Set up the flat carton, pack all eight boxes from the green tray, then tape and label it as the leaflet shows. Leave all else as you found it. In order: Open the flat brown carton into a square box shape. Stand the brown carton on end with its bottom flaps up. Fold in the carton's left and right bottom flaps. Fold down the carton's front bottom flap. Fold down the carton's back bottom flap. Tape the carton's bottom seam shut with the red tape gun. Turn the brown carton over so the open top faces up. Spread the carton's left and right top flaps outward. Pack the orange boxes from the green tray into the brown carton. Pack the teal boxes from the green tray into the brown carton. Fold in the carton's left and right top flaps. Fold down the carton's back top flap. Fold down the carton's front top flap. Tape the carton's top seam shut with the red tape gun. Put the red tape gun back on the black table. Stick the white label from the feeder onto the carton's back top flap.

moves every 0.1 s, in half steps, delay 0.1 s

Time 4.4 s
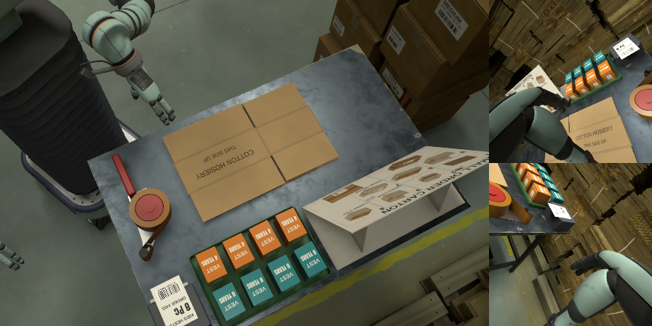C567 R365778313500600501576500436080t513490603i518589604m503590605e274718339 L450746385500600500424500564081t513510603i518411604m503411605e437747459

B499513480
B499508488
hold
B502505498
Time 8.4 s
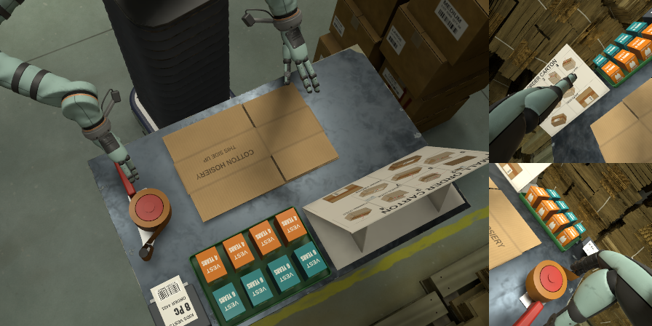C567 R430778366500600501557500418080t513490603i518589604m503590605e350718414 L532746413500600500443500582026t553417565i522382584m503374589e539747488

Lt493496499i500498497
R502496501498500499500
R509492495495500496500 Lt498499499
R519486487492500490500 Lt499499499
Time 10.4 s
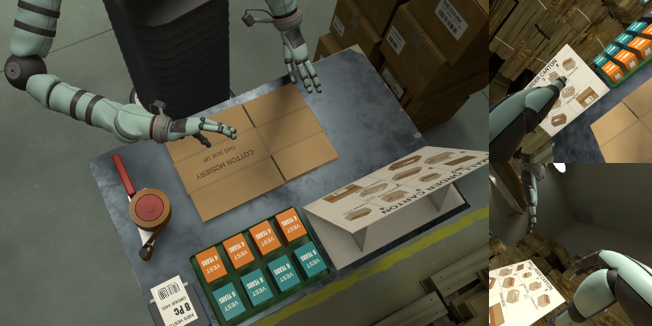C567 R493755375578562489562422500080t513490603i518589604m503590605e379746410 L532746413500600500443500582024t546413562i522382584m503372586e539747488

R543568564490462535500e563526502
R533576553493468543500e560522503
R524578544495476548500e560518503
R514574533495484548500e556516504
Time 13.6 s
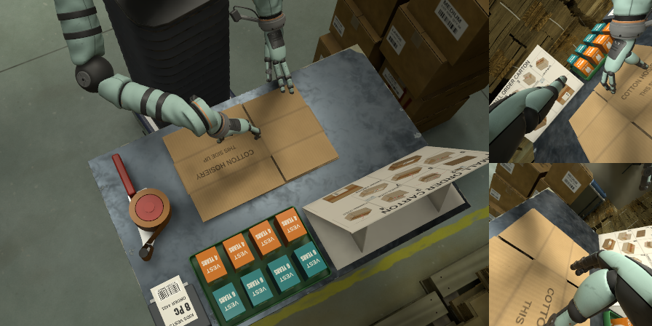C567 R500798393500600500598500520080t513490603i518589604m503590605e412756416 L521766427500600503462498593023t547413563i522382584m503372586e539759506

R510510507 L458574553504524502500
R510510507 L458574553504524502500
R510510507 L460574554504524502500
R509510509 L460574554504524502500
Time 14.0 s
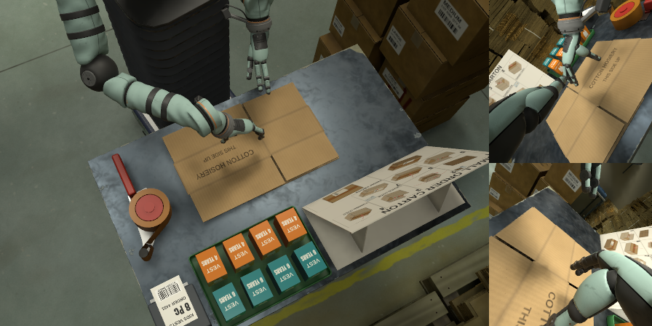C567 R503801394500600500598500520080t513490603i518589604m503590605e416757418 L511785440500600505482495598023t547413563i522382584m503372586e539765525

R509510509 L458572553504524502500
R510510507 L459572551504522502500e504502548
R508514506 L460570543504518502500
R505520504 L461566533502516501500
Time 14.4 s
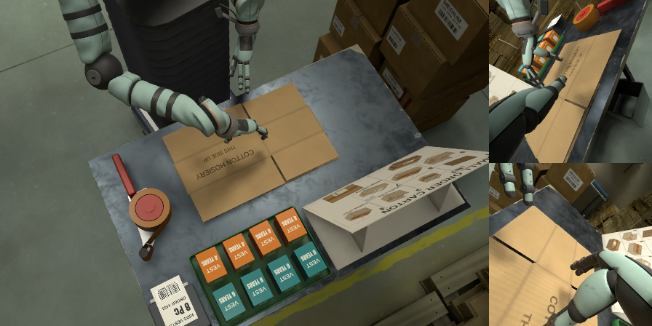C567 R506804395500600500598500520080t513490603i518589604m503590605e418758419 L502802452501600508500492600023t547413563i522382584m503372586e539766535

R503526503 L464558521
R501530503 L467550509501504503500
R499528502 L474542504
R497522501 L479530502
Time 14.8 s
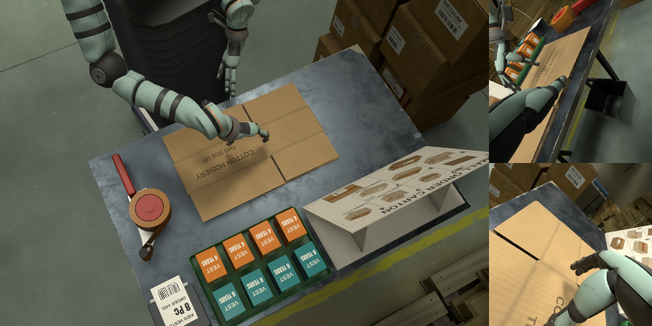C567 R507810396500600500598500520080t513490603i518589604m503590605e420759421 L494815455500600509506491599023t547413563i522382584m503372586e534769538

R497510501 L488514501
hold
hold
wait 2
R500496500
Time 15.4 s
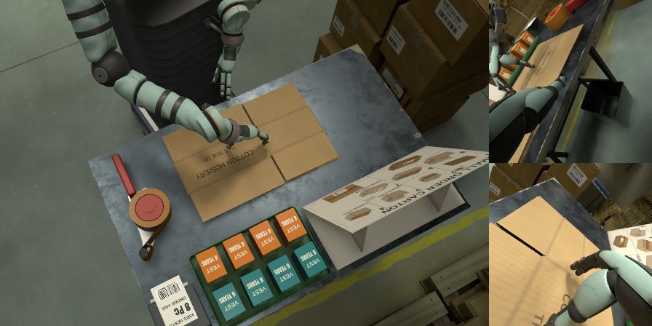C567 R506813396500600500598500520080t513490603i518589604m503590605e420759422 L492818455500600509506491599023t547413563i522382584m503372586e533769538

L497496501
hold
L499496502
hold
hold
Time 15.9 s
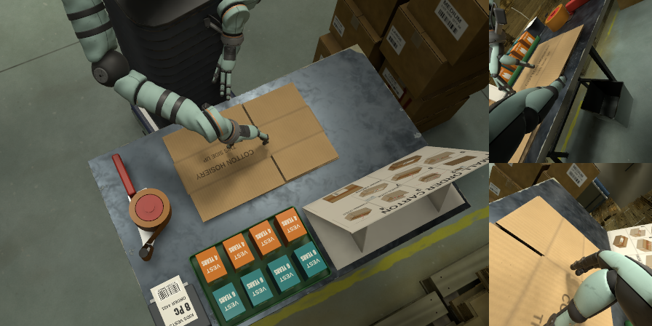C567 R507813396500600500598500520080t513490603i518589604m503590605e420759422 L492818455500600509506491599023t547413563i522382584m503372586e533770538

R500504500 L500500496
R501510498 L501502489
R500514500 L500506491
R499518502 L500508496
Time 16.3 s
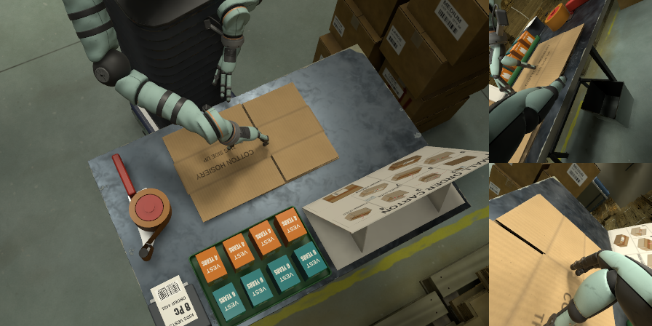C567 R507815395500600500598500520080t513490603i518589604m503590605e421759422 L492818454500600509506491599023t547413563i522382584m503372586e533770537

R499516502 L501508498
R499512502 L500506500
R497510503499500502500
L500500500
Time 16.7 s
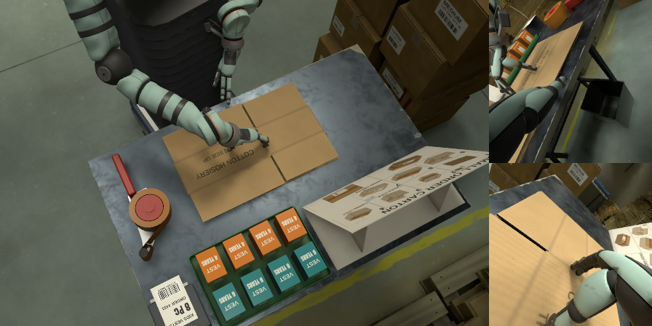C567 R507817395501600500598499520080t513490603i518589604m503590604e422759423 L492820453500600509506491599023t547413563i522382584m503372586e533770536

hold
hold
Rm501500502
hold
R497510501
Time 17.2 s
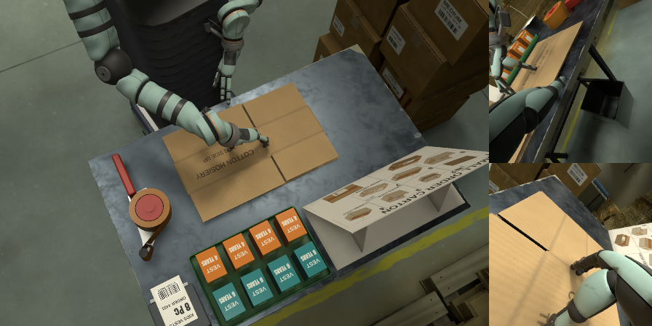C567 R507817395502600500598498520080t513490603i518589604m503590605e422759423 L492821453500600509506491599023t547413563i522382584m503372586e533770536

R499514502
R499516502 L503500499
L503506497
L505510494
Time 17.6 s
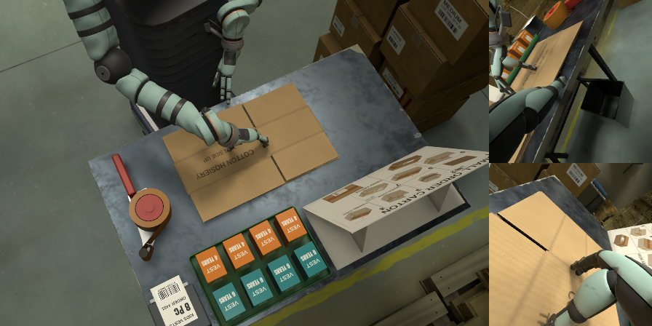C567 R507817395503600500598497519080t513489603i518589604m504590605e422760423 L493821453500600509506491599023t547413563i522382584m503372586e533770535

L507508490
L508504488
L508500486
L508492488
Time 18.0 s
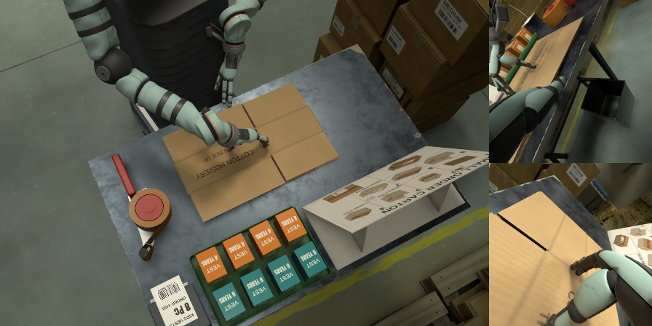C567 R507817395503600500598497519080t513489603i518589604m504590605e422760423 L494823451500600509506491599023t547413563i522382584m503372586e533770534

L507486490
L507482490498498499500m498497497
Rm500500502 L507478490494498499500m498495495
L506472487488498501500m496493494
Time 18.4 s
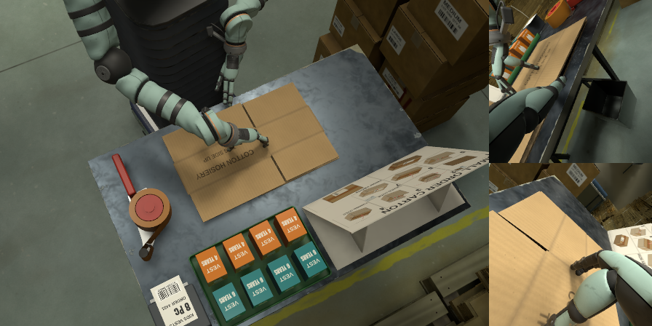C567 R507817395503600500598497519080t513489603i518589604m503590605e422760423 L494820450501600507506493600021t547413563i522382584m507377591e534769533

L509470484479498502500
L512472479472500503500m495493493
Rt501500500 L514476474471500502500m495491491e510494516
Rt502500500m502498501 L516488470473498501500m494490489e504496511
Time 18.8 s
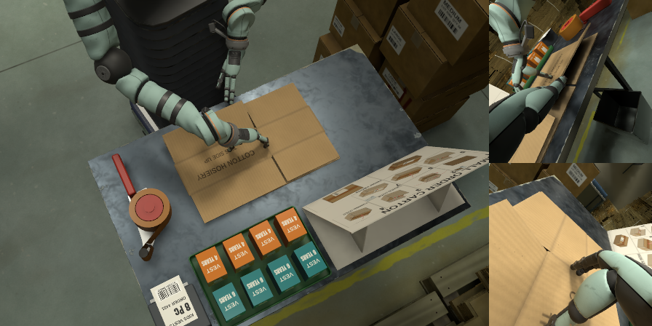C567 R507817395503600499598497519080t511489603i518589604m501592605e422760423 L496815446499599490507510599020t547413563i522382584m507379594e536768537

Rm503497501 L514508469479498502500m494489488e497502503
L510524474488498501500m493490488e493504497
Rm504496502 L508532482m494491489
Rt503501501 L506538487500498500500m494492489
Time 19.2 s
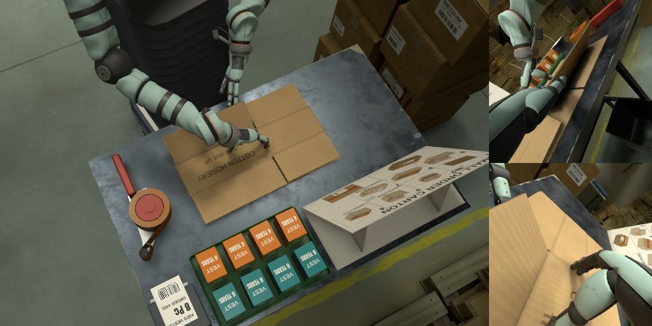C567 R507817395503600499598497519080t512489603i518589604m502592605e422760423 L498819441499598481506519598024t547413562i522381584m503372587e535768537

Rm504495502 L505540494502498501500m496493489
L503536497502498501500m497495492
Rm504494502 L501532498
L500528500502500501500m499498497
